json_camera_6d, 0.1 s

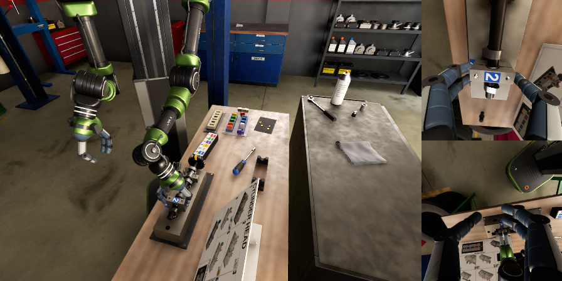R -384 48 746, 3 79 62, 37 -58 72, 35, tips 0 -27 146, 12 25 147, -12 25 147. L -133 227 819, 1 78 63, 96 17 -23, 68, tips 0 44 145, 12 -42 146, -12 -42 147. Base. Camera 1599, -2 -79 -62
{"right": {"position": [-0.384, 0.048, 0.746], "rotation": [-0.927, -0.211, 0.311, 0.375, -0.581, 0.723], "gripper": 0.035, "thumb": [0.000, -0.027, 0.146], "index": [0.012, 0.025, 0.147], "middle": [-0.012, 0.025, 0.147]}, "left": {"position": [-0.133, 0.227, 0.819], "rotation": [0.280, -0.608, 0.743, 0.960, 0.167, -0.226], "gripper": 0.068, "thumb": [0.000, 0.044, 0.145], "index": [0.012, -0.042, 0.146], "middle": [-0.012, -0.042, 0.147]}, "base": [0.000, 0.000, 0.000]}

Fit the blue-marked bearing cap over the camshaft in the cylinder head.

{"right": {"position": [-0.384, 0.047, 0.746], "rotation": [-0.927, -0.213, 0.309, 0.375, -0.581, 0.723], "gripper": 0.035, "thumb": [0.000, -0.027, 0.146], "index": [0.012, 0.025, 0.147], "middle": [-0.012, 0.025, 0.147]}, "left": {"position": [-0.133, 0.228, 0.821], "rotation": [0.280, -0.607, 0.744, 0.960, 0.167, -0.226], "gripper": 0.053, "thumb": [0.000, 0.026, 0.143], "index": [0.012, -0.027, 0.145], "middle": [-0.012, -0.027, 0.145]}, "base": [0.000, 0.000, 0.000]}
